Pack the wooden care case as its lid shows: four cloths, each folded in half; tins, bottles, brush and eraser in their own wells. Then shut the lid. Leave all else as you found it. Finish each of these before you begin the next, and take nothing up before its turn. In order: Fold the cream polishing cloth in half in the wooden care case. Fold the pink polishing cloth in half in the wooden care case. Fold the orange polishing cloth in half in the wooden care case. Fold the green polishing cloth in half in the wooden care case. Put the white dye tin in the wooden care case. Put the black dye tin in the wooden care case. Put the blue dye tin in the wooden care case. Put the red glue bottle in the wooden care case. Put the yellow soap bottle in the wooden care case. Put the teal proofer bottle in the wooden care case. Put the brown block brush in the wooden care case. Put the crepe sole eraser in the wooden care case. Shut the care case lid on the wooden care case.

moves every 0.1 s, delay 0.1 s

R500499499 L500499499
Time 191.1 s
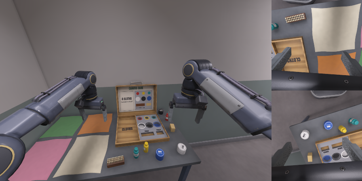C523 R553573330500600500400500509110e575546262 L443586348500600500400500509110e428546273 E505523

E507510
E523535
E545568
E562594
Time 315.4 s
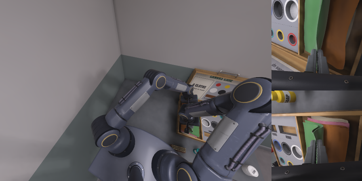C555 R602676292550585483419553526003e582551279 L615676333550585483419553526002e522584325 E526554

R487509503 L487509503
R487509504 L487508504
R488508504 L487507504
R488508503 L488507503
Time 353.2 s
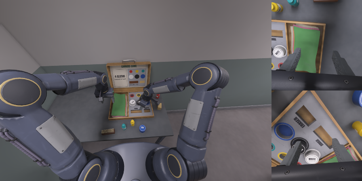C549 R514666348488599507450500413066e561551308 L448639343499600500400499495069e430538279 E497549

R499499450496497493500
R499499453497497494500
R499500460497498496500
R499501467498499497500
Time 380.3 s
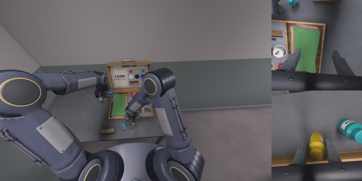C549 R492687322500600500400500494036e520556308 L448639343499600501400500495069e431538279 E497549

R501499499500500500496
hold
R501500499500500500496
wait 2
R500495499
R501489499
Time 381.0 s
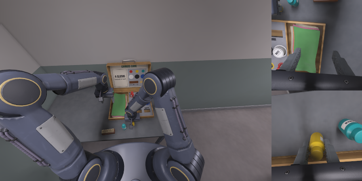C549 R492687322500600500400500494031e520556308 L448639343500600501400500495069e431538279 E497549

R501483500
R501479500500500501500
R500477500
R501476501
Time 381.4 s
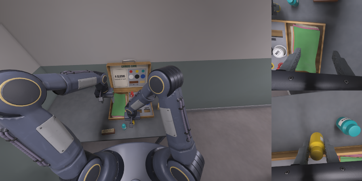C549 R493679322500600500400500494031e524552305 L448639343500600501400500495069e431538279 E497549

R502478506
R504481514
R507483529
R511486541
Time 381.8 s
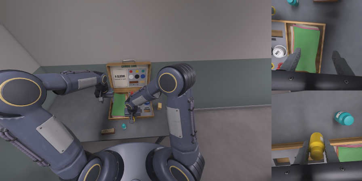C549 R494671327500600500400500494031e531548303 L448639343500600501400500495069e431538279 E497549

R512490546
R511495543
R510499542
R510500541
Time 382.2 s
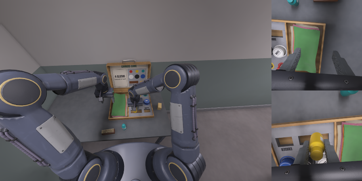C549 R498667346500600500400500494031e537551308 L448639343499600501400500495069e430538279 E497549

R510499541
R509499542
R509500542
R509500541
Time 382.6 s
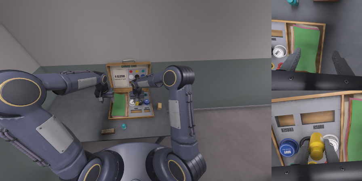C549 R502668364500600500400500494031e540558315 L448639343499600501400500495069e430538279 E497549

R508499540
R507499540
R507501542
R507503542
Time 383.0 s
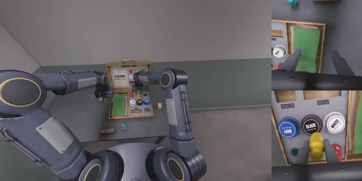C549 R505668381500600500400500494031e540567323 L448639343499600501400499495069e430538279 E497549

R506505537
R504506528
R502509517
R501512508
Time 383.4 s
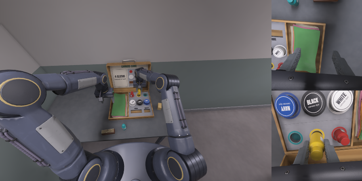C549 R507670395500600500400500494031e538579329 L448639342499600501400499495069e430537279 E497549

R501514503
R501514502
R500513500
R500510500
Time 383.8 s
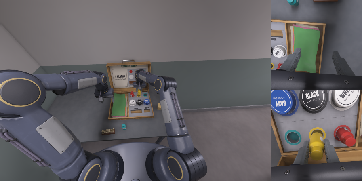C549 R507676397500600500400500494031e537584332 L448639342499600501400500495069e430537279 E497549

R500505499
hold
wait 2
R500500498
R500502498
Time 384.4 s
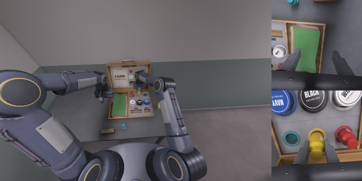C549 R507678397500600500400500494031e537586332 L448639343499600501400500495069e430537279 E497549

R500503499
R500504499
R500505499
R500505499
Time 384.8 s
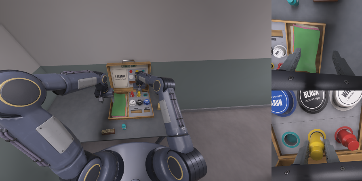C549 R507680397500600500400500494031e536587332 L448639343499600501400500495069e430537279 E497549

R500505499
R501505499
R501505499
R501505499
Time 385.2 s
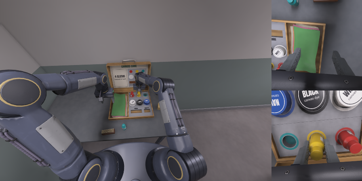C549 R507682397500600500400500494031e536588333 L448639343499600501400500495069e430537279 E497549

R500505499
R500504499
R500502499
hold
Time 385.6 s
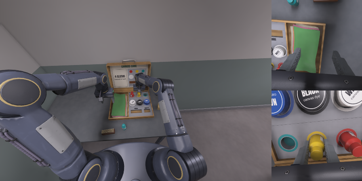C549 R507685397500600500400500494031e536590333 L448639343499600501400500495069e430537279 E497549

hold
R500499499
hold
hold
hold
R501499499500500500513
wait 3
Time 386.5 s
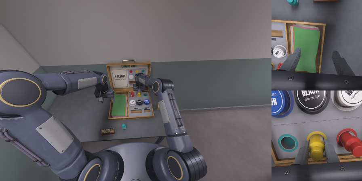C549 R507685397500600500400500494031e536590333 L448639343499600501400500495069e430537279 E497549

hold
hold
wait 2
R500496499
R500491498
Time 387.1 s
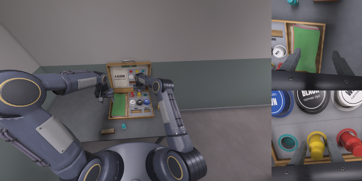C549 R507684397500600500400500494044e536590333 L448639343499600501400500495069e430537279 E497549

R500485498
R500480498
R500477499
R500476498499500499500
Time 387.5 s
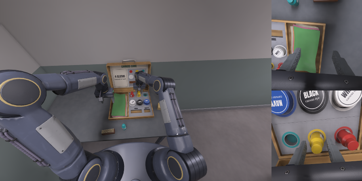C549 R507678397500600500400500494044e536586332 L448639343499600501400500495069e430537279 E497549

R499478494
R497479487500501500503
R495480475
R492482465500500500505
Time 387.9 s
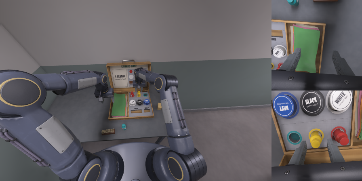C549 R506669393500600500400500495044e537580330 L448639342499600500400500495069e430537279 E497549

R489487460
R489492459
R488496459
R487498458
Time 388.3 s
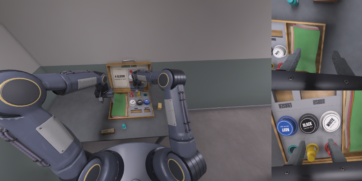C549 R501665377500600500400500495049e538566322 L448639343499600500400500495069e430538279 E497549

R484499457
R483499455
R481499455
R481500456
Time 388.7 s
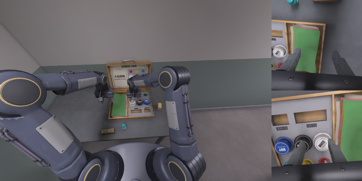C549 R495664359501600500400501495049e535557315 L448639343499600500400500495069e431538279 E497549

R481500456
R481499457
R482499458
R483500460
